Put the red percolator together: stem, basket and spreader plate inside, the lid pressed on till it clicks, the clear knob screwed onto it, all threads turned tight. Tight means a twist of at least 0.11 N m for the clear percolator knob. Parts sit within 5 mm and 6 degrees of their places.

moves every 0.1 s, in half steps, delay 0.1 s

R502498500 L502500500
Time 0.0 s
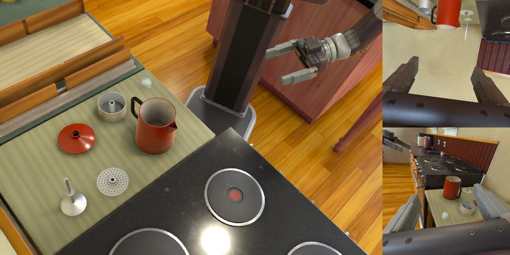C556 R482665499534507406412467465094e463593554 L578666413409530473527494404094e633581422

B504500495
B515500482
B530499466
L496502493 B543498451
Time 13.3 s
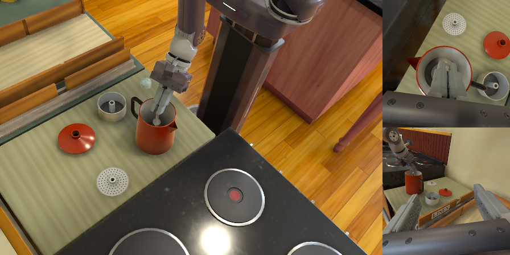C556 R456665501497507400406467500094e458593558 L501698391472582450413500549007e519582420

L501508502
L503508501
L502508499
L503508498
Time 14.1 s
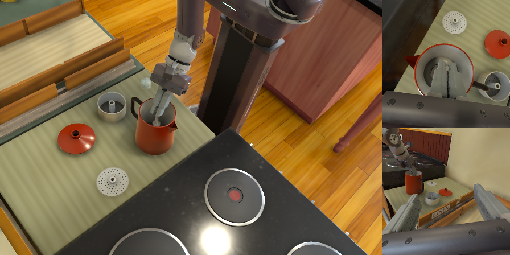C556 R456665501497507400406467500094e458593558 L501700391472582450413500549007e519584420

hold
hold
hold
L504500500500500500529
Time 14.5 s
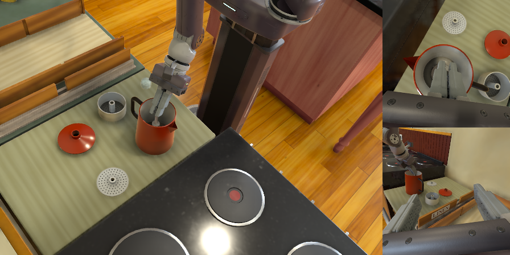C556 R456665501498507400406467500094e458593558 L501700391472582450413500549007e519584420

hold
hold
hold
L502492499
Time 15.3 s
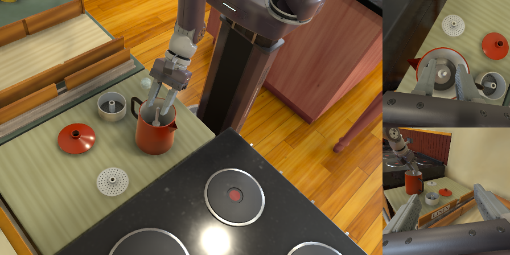C556 R456665501498507400406467500094e458593558 L501693391472582450413500549036e520579421

L449446535502496499500
L429472548503494498500
L418496553504494500500
L419516552504494500500
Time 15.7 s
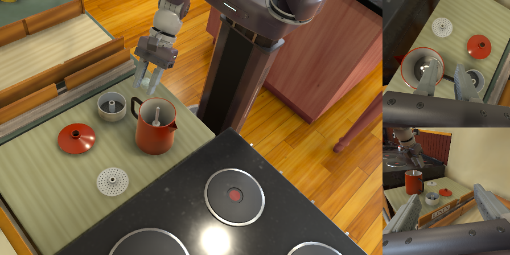C556 R456665501497507400406467500094e458593558 L489684399475583451411500546032e520569429

L427538549504494500500
L440558543506494498500
L452574533504494500500
L461582528504494500500
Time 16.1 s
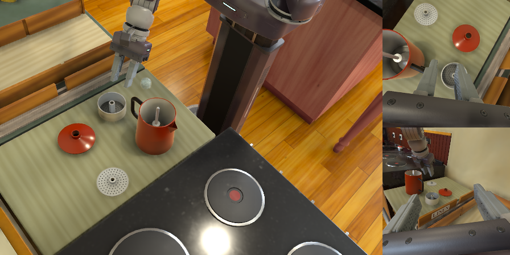C556 R456665501497507400406467500094e458593558 L474693409479585452409500542032e511578436

L467584523504496500500
L478576517503496501500
L489560509503498501500
L498540504
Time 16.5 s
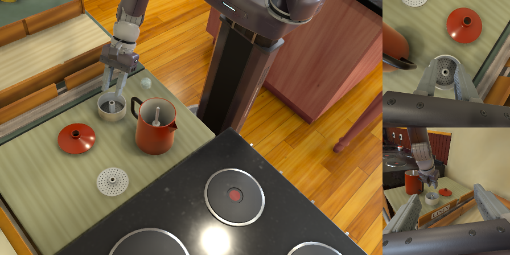C556 R456665501497507400406467500094e458593558 L467710414482587453407501538032e504595440

L500518500501500502500
hold
hold
L502516499
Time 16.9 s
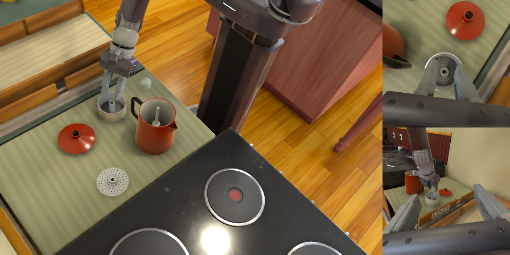C556 R456665501497507400406467500094e458593558 L467714414481587454407500538032e504600440

L501536497
L501550497
L502552499
L504542500
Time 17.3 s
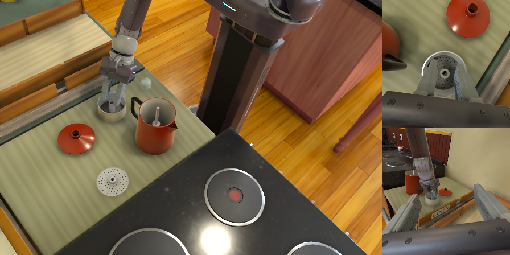C556 R456665501497507400406467500094e458593558 L466722414481587454407500538032e503607440

L504528500
L503512501
hold
hold
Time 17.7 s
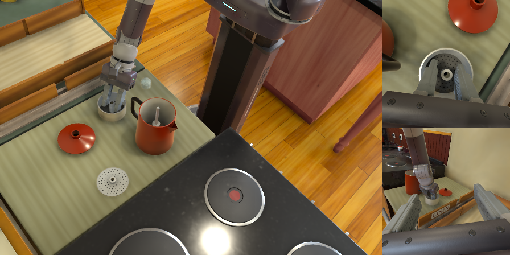C556 R456665501497507400406467500094e458593558 L466727414481587454407500538032e503614440

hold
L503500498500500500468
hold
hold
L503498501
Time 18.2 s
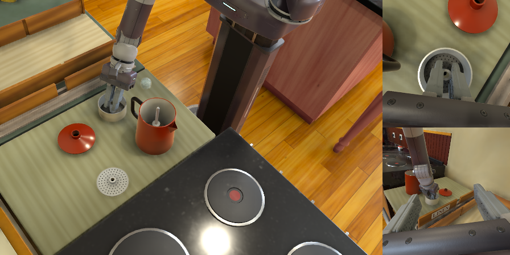C556 R456665501498507400406467500094e458593558 L466728414481587454407500538016e503614440

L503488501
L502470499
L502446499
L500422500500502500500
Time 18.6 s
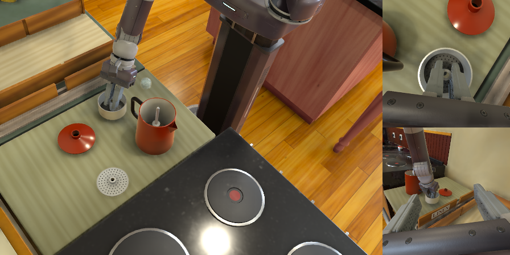C556 R456665501498507400406467500094e458593558 L466724414481587454408500538016e503611440

L500404500
L502396499500502500500
L506394494500502500500
L511394491499502498500
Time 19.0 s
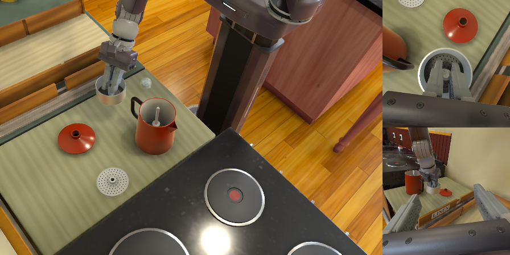C556 R456665501498507400406467500094e458593558 L466704414479587455408499540016e505593440

L524402482499504498500
L543414470499504498500
L563432457500504500500
L576454449500504500500
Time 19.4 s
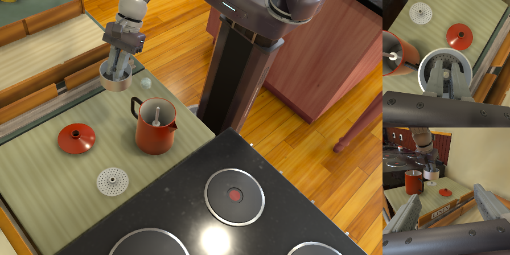C556 R456665501498507400406467500094e458593558 L472684410478587455410499543016e512574437

L587476444499506498500e541462460
L591490442497506499500e534476457
Re498500501 L587500444498504501500e539488453
L583504444500504500500
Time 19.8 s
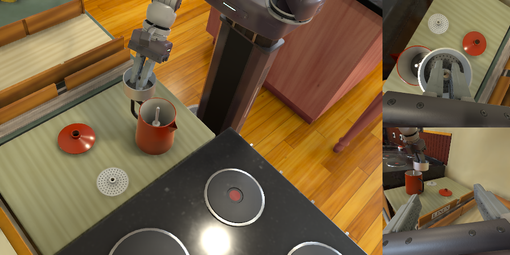C556 R456665501498507400406467500094e458593558 L490680398476586456412499547016e521564428

L567510457
L541522476500502500500
L520524490
L508514497
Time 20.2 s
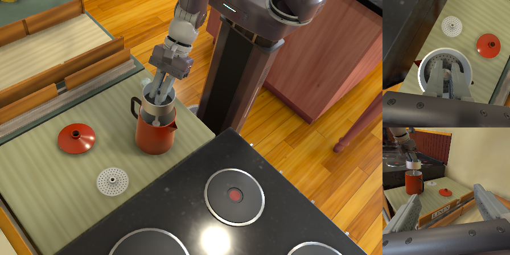C556 R456665501498507400406467500094e458593558 L501684391475587457413499549016e528565420

hold
hold
L502498499
L502500499
L502504499499500498500
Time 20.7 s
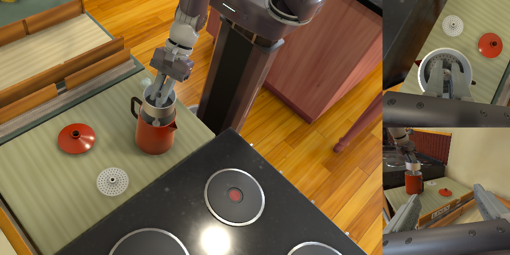C556 R456665501498507400406467500094e458593558 L501685390475586457413499549016e527567419

L502508499
L500510500
L502510499
L502508499
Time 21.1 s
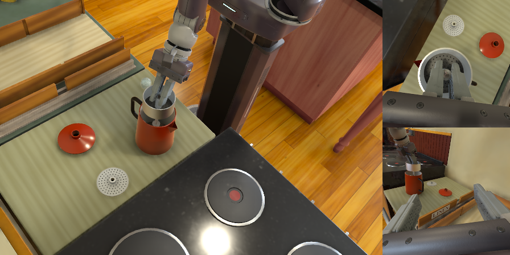C556 R456665501497507400406467500094e458593558 L501686390476587456413500549016e526569419

L502508499
L503510501
hold
L503502501
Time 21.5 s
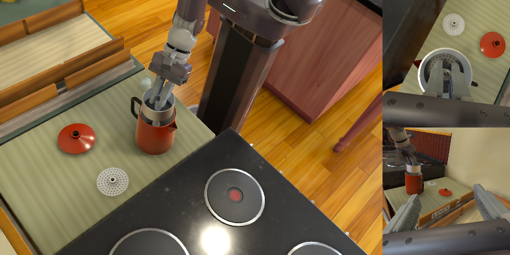C556 R456665501498507400406467500094e458593558 L501688390476586456413500549016e525571419

L502500499
hold
hold
L503516498
L503534498
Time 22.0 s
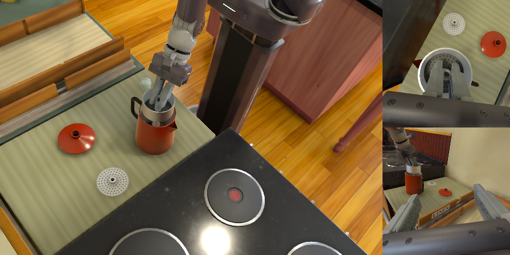C556 R456665501498507400406467500094e458593558 L501689390475586456413500549016e525571419

L502546499
L503550501
L503550501
L503546501
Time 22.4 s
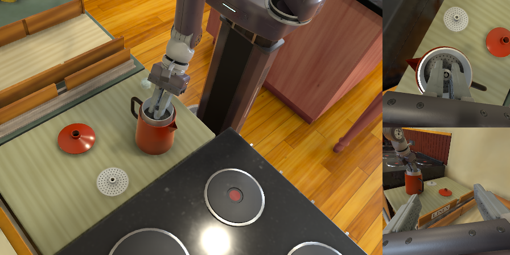C556 R456665501497507400406467500094e458593558 L501699390476586456413500549016e522580418

L502532499501500502500
L503520501
L503508501
hold
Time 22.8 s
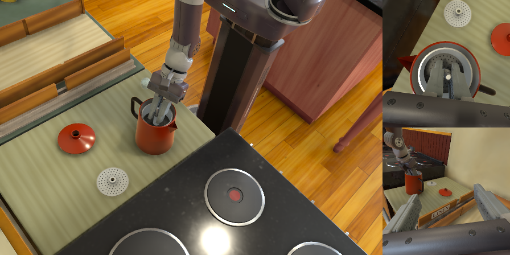C556 R456665501497507400406467500094e458593558 L501706390475587456413500549016e520587417

hold
L503498498500500500516
hold
hold
hold
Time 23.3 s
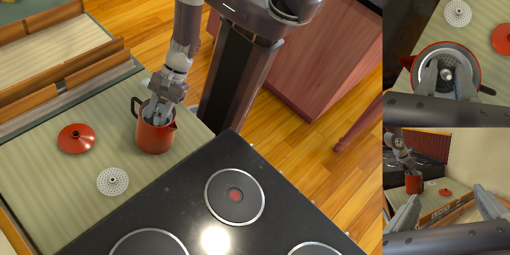C556 R456665501498507400406467500094e458593558 L501706390475587456413500549032e520588417

L503496501
L501480502
L500458500
L501432497
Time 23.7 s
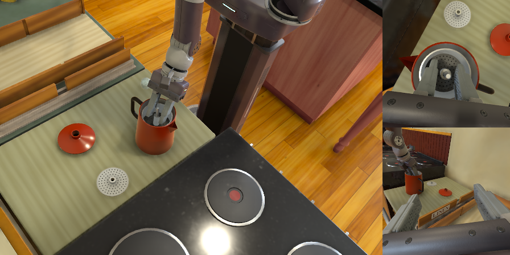C556 R456665501498507400406467500094e458593558 L501703390475587456413500549032e520586417

L496418491500498500503
L480432465500490500500
L462464437500480500500
L451506424499474498500
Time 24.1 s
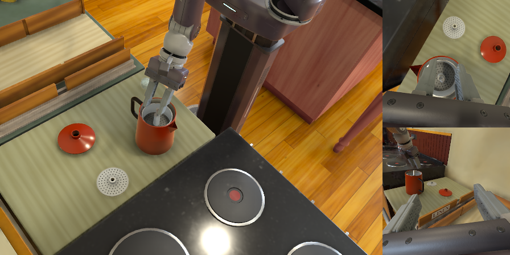C556 R456665501498507400406467500094e458593558 L498689386477586455410499544035e524573417

L449538424497474499500
L451556424496472500500
L455562429497472502500
L458562432498474501500
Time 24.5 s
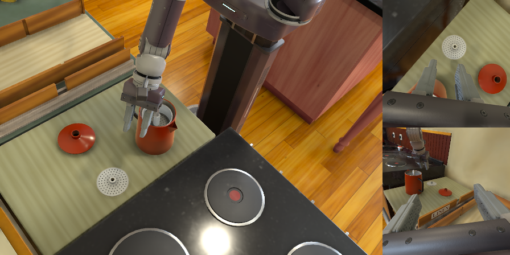C556 R456665501497507400406467500094e458593558 L487697369487586451403501526035e517581409

L458562432497474502500
L458562434497474502500
L462560441497476502500
L474552460498482501500
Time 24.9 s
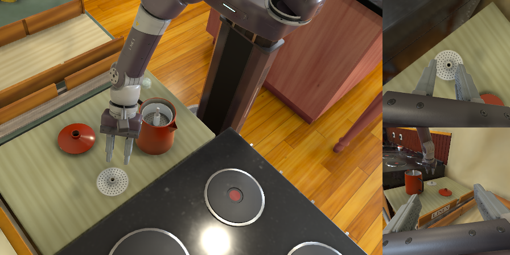C556 R456665501497507400406467500094e458593558 L478711355497586448400500507035e511599402

L490542480498490501500
L498522494498496501500
hold
hold
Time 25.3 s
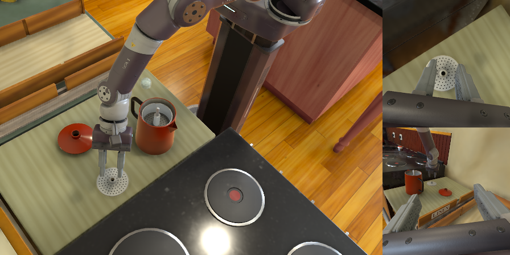C556 R456665501497507400406467500094e458593558 L475718351501585448400500500035e510612400

hold
L504518500
L504538500
L504552500
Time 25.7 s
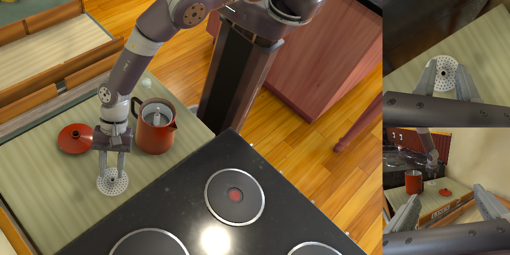C556 R456665501498507400406467500094e458593558 L476721352501585448400500500035e510614400

L503554501
L503544501
L503528501
L503512501
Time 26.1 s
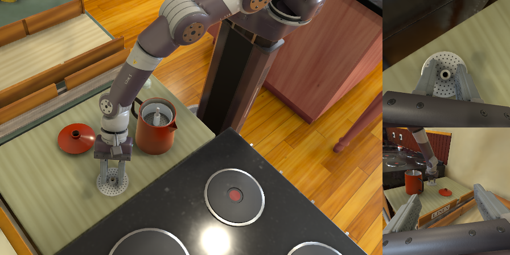C556 R456665501497507400406467500094e458593558 L475731351501585448400500500035e511626401

hold
hold
L503498501498500501465
hold
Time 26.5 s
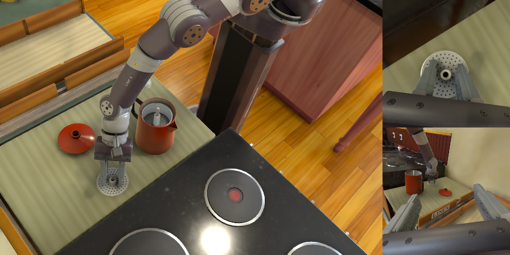C556 R456665501498507400406467500094e458593558 L475732351500585447400500500035e512628401

L502498499500500500500
hold
L503496501
L504478502
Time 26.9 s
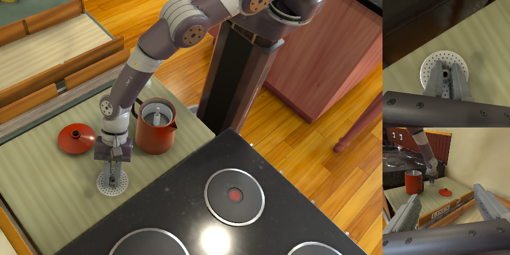C556 R456665501498507400406467500094e458593558 L475732351500585447400500500017e512628401

L505456504500502500500
L510430512500506500500
L519412526500512500500
L525400536500518500500
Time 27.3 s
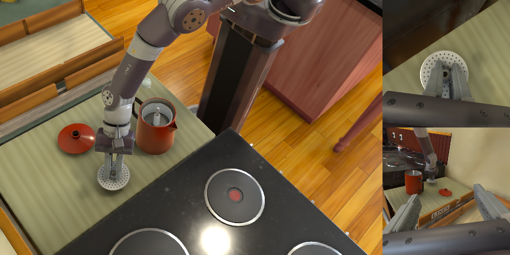C556 R456665501498507400406467500094e458593558 L476721353498585447400500503017e511617401

L530398543502520499500
L533400543502522499500
L533402543502522499500
L537408550500522500500
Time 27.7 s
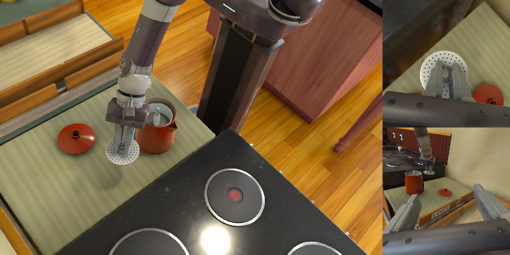C556 R456665501498507400406467500094e458593558 L482700362489585448402499519017e513592404

Re499500498 L542418558500524500500e533406533
L551442572499524498500
L559464581501524497500
L561486584502522499500
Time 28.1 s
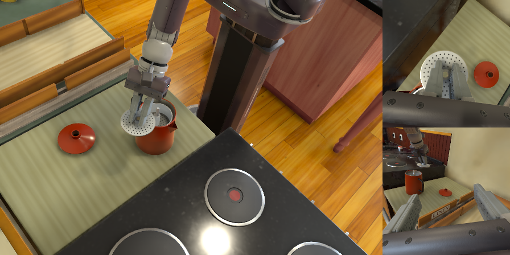C556 R456665501498507400406467500094e458593558 L491686375481584450406499535017e521573411

L559500581500520500500
L541518557500516500500
L521530529502512499500
L509524511
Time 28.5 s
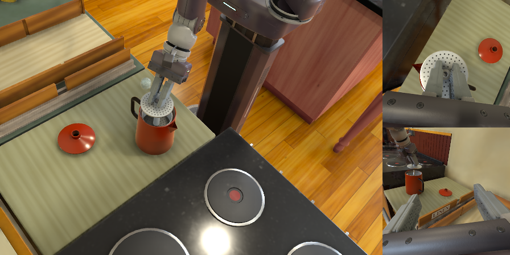C556 R456665501498507400406467500094e458593558 L501687390474584453412500547017e525570420

hold
hold
hold
hold
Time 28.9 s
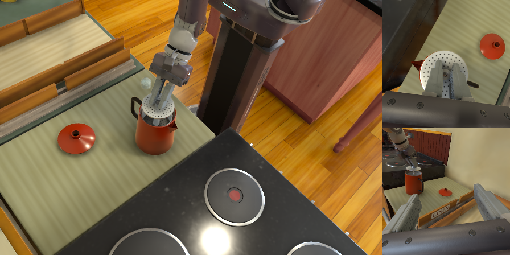C556 R456665501498507400406467500094e458593558 L501689390474585454413500549017e525572420

L502502499499500503500
L502508499
L504510500
L503510501
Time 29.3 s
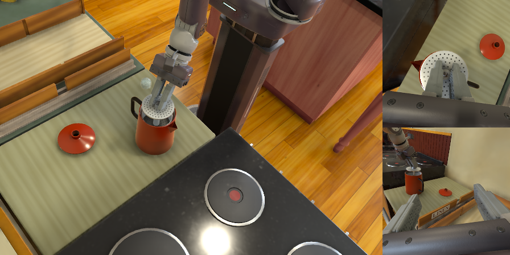C556 R456665501497507400406467500094e458593558 L501690390473584453413499549017e524573420

L502510499
L502510499
L502510499
L503510501
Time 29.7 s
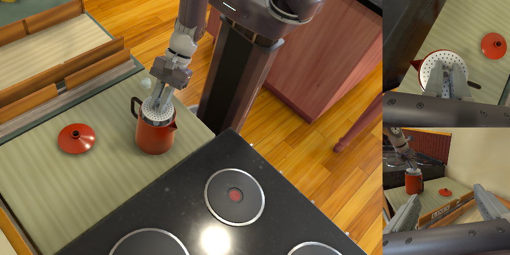C556 R456665501497507400406467500094e458593558 L501693390473584453413499549017e523576419

L503510501
L503510501
L502508499
L502508499
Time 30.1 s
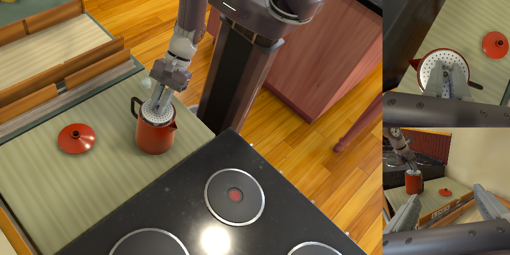C556 R456665501498507400406467500094e458593558 L501695390473584453413499549017e523578419

L502510499
L503510501
L503510501
L502510499
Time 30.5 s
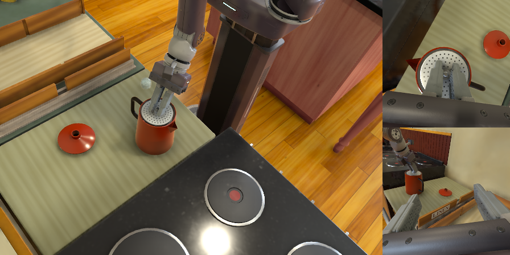C556 R456665501497507400406467500094e458593558 L501697390473584453413499549017e522580419

L502508499
L503508501
L504510500
L504510500
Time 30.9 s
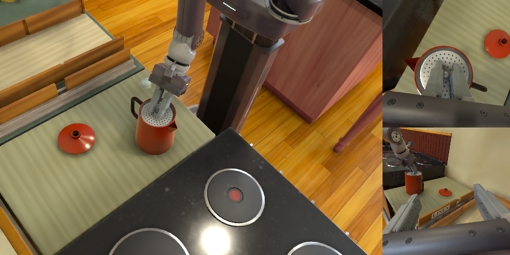C556 R456665501497507400406467500094e458593558 L501699390473584453413499549017e521582419

L502498499
hold
hold
hold
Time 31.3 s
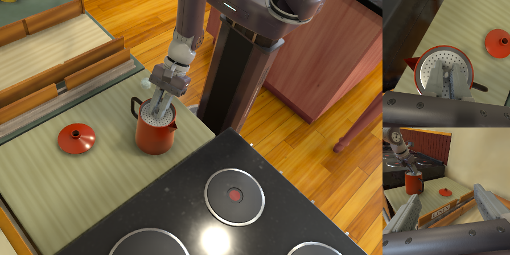C556 R456665501498507400406467500094e458593558 L501700390473584453413499549017e521583419

hold
L503500501
L503500501500500500518
hold
L502498499501500502500
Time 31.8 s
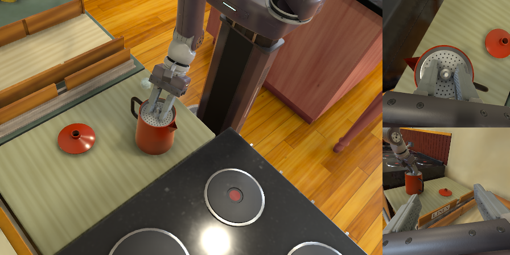C556 R456665501498507400406467500094e458593558 L501700390473584453413499549035e521583419

L502486499
L503468498
L489450498
L466438496500502500509
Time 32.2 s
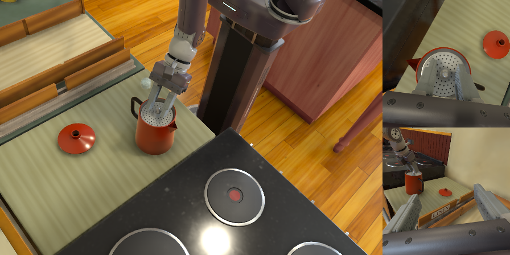C556 R456665501498507400406467500094e458593558 L501695390472584454413498549035e522580419

L438454492500504500500
L415486490499506498500
L403516489499508498500
L401534490500508500500
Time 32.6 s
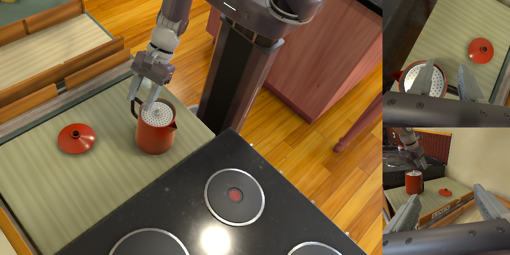C556 R456665501497507400406467500094e458593558 L486689389472584454414499552044e521573420

L404542491499506503500
L408544490499506503500
L409546492498508501500
L407546493498508501500
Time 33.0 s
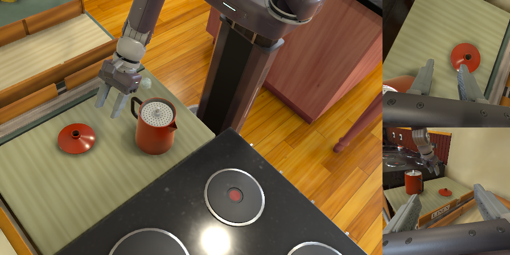C556 R456665501497507400406467500094e458593558 L466698387470584455417499555044e511585419

L409546492499508503500
L414544491499508503500
L435542494
L463540498499504503500
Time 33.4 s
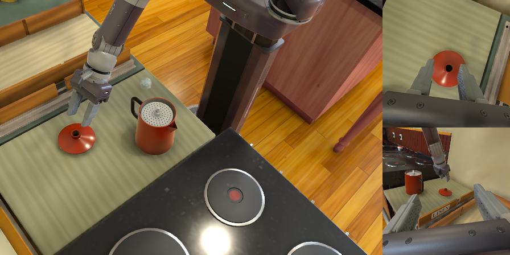C556 R456665501497507400406467500094e458593558 L447708385468584457420500560044e504600419

L486528497
hold
L503502498500500500500
hold
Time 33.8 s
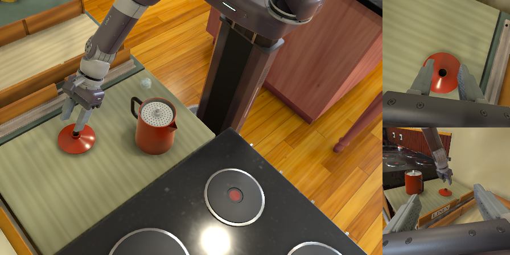C556 R456665501497507400406467500094e458593558 L444713385467584457420499561044e503609419

hold
L502500499
L501516497
L500534496
